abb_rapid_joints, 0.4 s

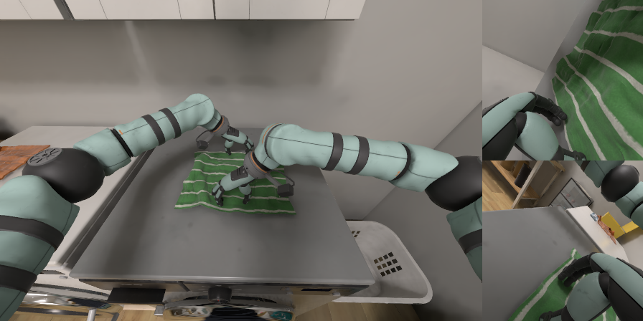R joints 98 49 -69 104 121 -64 -3, 489 21 108, 0 3 -100, -4 100 3, 50, tips 12 8 105, 18 70 105, 3 71 105. L joints 103 37 -71 58 128 -66 -37, 691 10 108, 24 -1 -97, -5 100 -3, 50, tips 12 -8 104, 17 -70 105, 3 -71 105. Torso joints 119. Base. Head 0 24. Camera 248 0 466, 75 0 -67, 0 -100 0
T_ROB_R: MoveAbsJ [98.4,49.4,-68.9,104.0,120.9,-64.2,-2.9], vmax, fine, tool0;
T_ROB_R: g_MoveTo 49.5;
T_ROB_R: Set_thumb [12.1,8.4,104.5];
T_ROB_R: Set_index [17.8,70.4,105.4];
T_ROB_R: Set_middle [3.3,70.6,105.4];
T_ROB_L: MoveAbsJ [102.6,37.0,-70.7,58.4,127.8,-65.8,-36.7], vmax, fine, tool0;
T_ROB_L: g_MoveTo 49.9;
T_ROB_L: Set_thumb [12.2,-8.1,104.4];
T_ROB_L: Set_index [17.4,-70.5,105.4];
T_ROB_L: Set_middle [3.5,-70.8,104.9];
Set_torso [119.0];
Set_base [0.0,0.0,0.0];
Set_head [0.1,24.1];

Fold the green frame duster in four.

T_ROB_R: MoveAbsJ [96.9,48.7,-69.3,103.3,119.7,-63.5,-4.1], vmax, fine, tool0;
T_ROB_R: g_MoveTo 49.9;
T_ROB_R: Set_thumb [12.2,8.1,104.5];
T_ROB_R: Set_index [17.8,70.6,105.4];
T_ROB_R: Set_middle [3.4,70.8,105.5];
T_ROB_L: MoveAbsJ [101.3,35.6,-70.3,56.4,127.3,-65.3,-38.5], vmax, fine, tool0;
T_ROB_L: g_MoveTo 50.2;
T_ROB_L: Set_thumb [12.4,-7.8,104.4];
T_ROB_L: Set_index [17.3,-70.7,105.4];
T_ROB_L: Set_middle [3.5,-71.0,104.9];
Set_base [0.0,-0.1,0.0];
Set_head [0.2,24.0];
